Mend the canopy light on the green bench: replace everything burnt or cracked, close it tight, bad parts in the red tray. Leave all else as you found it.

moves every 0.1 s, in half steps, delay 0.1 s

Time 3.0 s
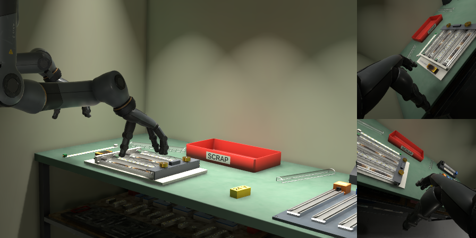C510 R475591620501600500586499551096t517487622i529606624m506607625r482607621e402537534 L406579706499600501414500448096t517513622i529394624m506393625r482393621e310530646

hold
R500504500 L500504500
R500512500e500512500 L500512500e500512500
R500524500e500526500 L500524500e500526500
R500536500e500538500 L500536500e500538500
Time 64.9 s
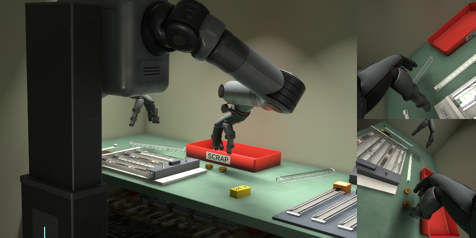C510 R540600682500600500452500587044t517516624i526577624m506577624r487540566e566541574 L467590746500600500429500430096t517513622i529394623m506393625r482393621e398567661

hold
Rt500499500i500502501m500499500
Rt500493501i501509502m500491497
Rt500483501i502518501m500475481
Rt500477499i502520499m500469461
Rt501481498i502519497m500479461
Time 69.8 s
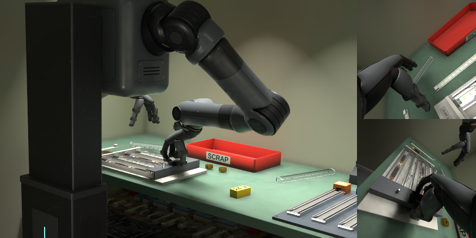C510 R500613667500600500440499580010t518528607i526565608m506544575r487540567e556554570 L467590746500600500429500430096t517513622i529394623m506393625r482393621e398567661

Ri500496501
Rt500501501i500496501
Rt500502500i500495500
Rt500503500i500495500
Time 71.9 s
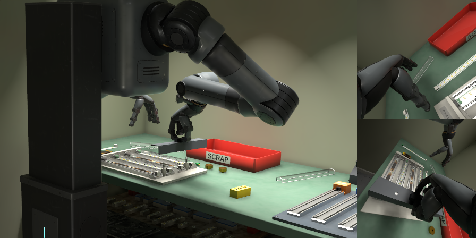C510 R505592666500600494451505587001t517533607i525557609m506545564r487542557e561548570 L467591746500600500429500430096t517513622i529394623m506393625r482393621e398567661

R593500484472564498500
R593502482472566498500
R595502482470566496500
R597502482470566496500
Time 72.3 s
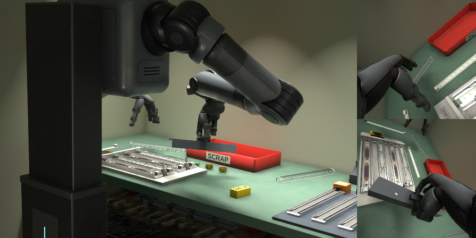C510 R525592661493597476496524597002t517533607i525557609m506545564r487542557e563547566 L467590746500600500429500430096t517513622i529394623m506393625r482393621e398567661

R597500482472566496500
R597502480472566498500
R597502480470566498500e510484513
R595508480470564496500
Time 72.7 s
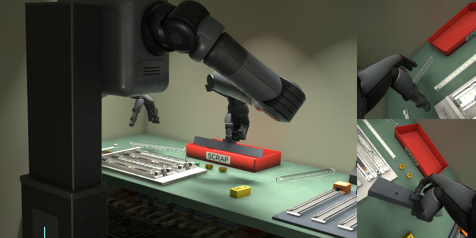C510 R545592657479590463542543580002t517533607i525557609m506545564r487542557e564545566 L467590746500600500429500430096t517513622i529394623m506393625r482393621e398567661

R591516481472560496500
R569536485478548497500
R535558492490524499500
R508576497496506498500
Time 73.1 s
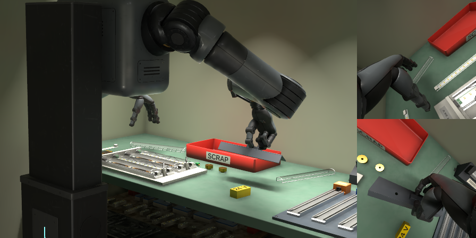C510 R562598653464583458568554549002t517533607i525557609m506545564r487542557e565543569 L467591746500600500429500430096t517513622i529394623m506393625r482393621e398567661

R500580500
R498574500
R498558500
R498542500502500500500
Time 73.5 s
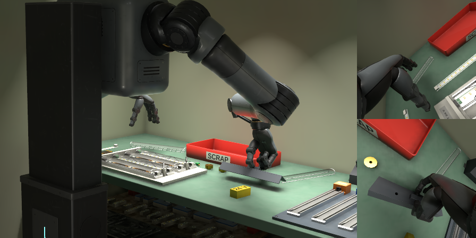C510 R562614653464583458569554548002t517533607i525557609m506545564r487542557e561548571 L467591746500600500429500430096t517513622i529394623m506393625r482393621e398567661

R500530500
R500518500
R498506500
hold
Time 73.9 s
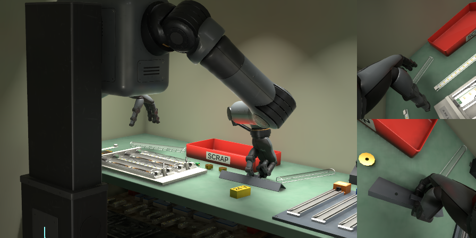C510 R562619653464584459569554548002t517532607i525556609m506545564r487542557e560550571 L467590746500600500429501430096t517513622i529394623m506393625r482393621e398567661

hold
Rt502508497i499492495r500501500
Rt501503499i500497498r500501500
Rt500499500i500501500r500499500
Rt500499500i500502500r500499500
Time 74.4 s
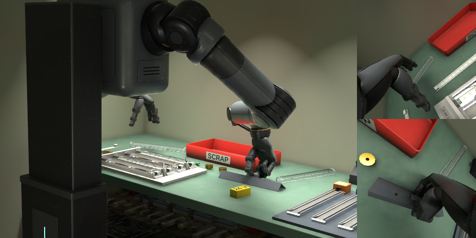C510 R562619653464584459569553548002t517531607i525556609m506545564r486543557e559550571 L467590746500600500429501430096t517513622i529394623m506393625r482393621e398567661

Rt500498500i500503500
Rt500497500i500504500
Rt500494502i501509501m500500502r500500502
Rt500491501i501514501m500499505r500499505
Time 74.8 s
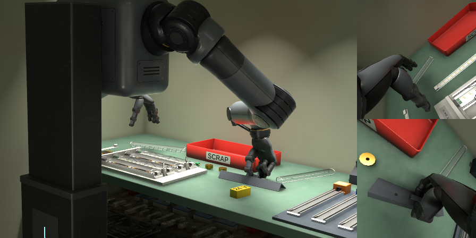C510 R562619653464584459569553548005t516529607i525557607m506545564r487542557e559550571 L467590746500600500429501430096t517513622i529394623m506393625r482393621e398567661

Rt501494500i502516502m500498507r500499505
Ri502515502m500499507r500499506
R502506500t500502500i501514503m500500506r500499505
R507498505t500503500
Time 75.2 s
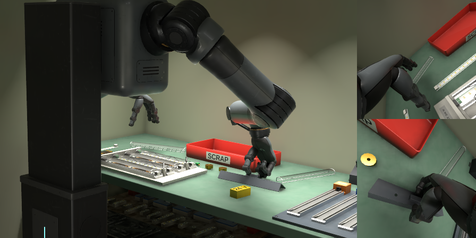C510 R562618653464584459570553549016t517521607i526565606m506543570r487541562e560550571 L467590746501600500429501430096t517513622i529394623m506393625r482393621e398567661

R511490509i501512503r500500502
R513484512i500508503m500500501r500500501
R511480511i500503502m500500501
R505484507i499495500
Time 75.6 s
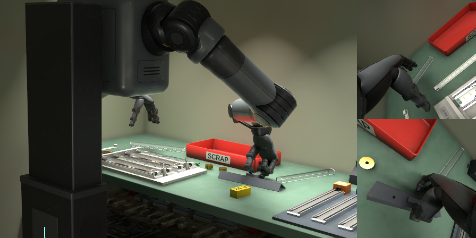C510 R564616655464584459569554548019t517524607i527577610m506544574r487540566e560549572 L467591746500600500429500430096t517513622i529394623m506393625r482393621e398567661

R500492500i499492499
R500498498i499492498
hold
hold
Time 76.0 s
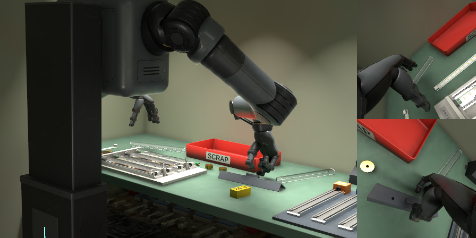C510 R564614656464584459569554548016t517524607i526570609m506544575r487540566e561548573 L467590746500600500429501430096t517513622i529394623m506393625r482393621e398567661

Ri500499500
R500498500
Re508502499 L500498500e501510506
Re510510497 Le503520510
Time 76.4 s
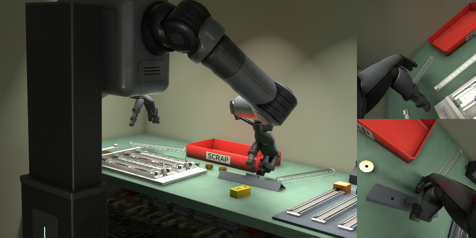C510 R564614656464583458569554548015t517524607i526568609m506544575r487540566e561548573 L467590746500600500429500430096t517513622i529394623m506393625r482393621e398567661

Re508520497 Le503526510
Re506520497 L500498500500502500500e501524510
R500500500e504518499 L500500500e501520510
Re504512499 Le501514508
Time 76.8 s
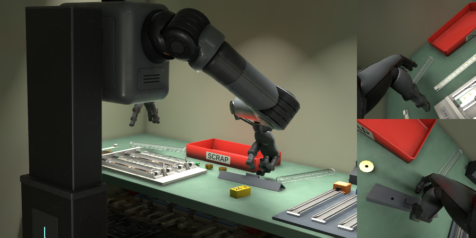C510 R565614656464584459569554548015t517524607i526568609m506544575r487540566e562551573 L467591746500600500428500430096t517513622i529394623m506393625r482393621e398572663

hold
hold
hold
hold
